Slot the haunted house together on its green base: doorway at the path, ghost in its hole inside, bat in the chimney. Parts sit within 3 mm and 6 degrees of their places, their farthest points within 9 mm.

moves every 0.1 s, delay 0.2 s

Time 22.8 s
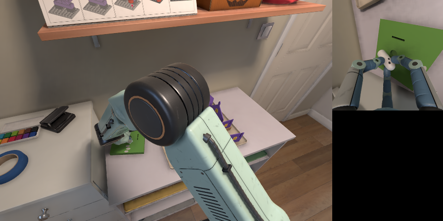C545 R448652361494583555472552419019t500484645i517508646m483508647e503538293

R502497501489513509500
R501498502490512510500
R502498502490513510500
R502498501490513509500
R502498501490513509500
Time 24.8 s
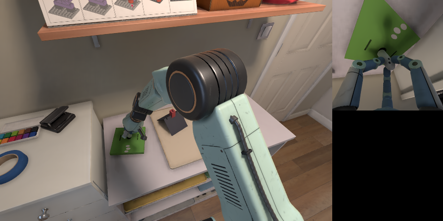C545 R452650363454588514411457483019t500484645i517508646m483508646e518536303

R502502500494513512500
R502502500494513511500
R502502500495511510500
R501501501497508507500
R501501501498506504500
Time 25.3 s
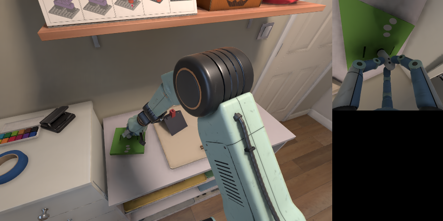C545 R453651363440578517422438511019t500484645i517508646m483508646e521536305

R500500501499503502500
hold
hold
R499502499500502499500
R499504499500503498500
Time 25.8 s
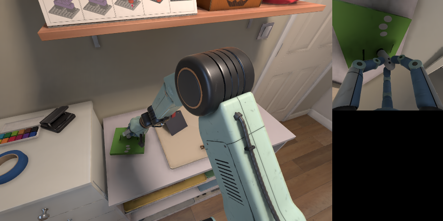C545 R453651364437575520428433520019t500484645i517508646m483508646e522536306

R499505500500503498500
R500507501
R500509500
R500510500
R500507500m506500498
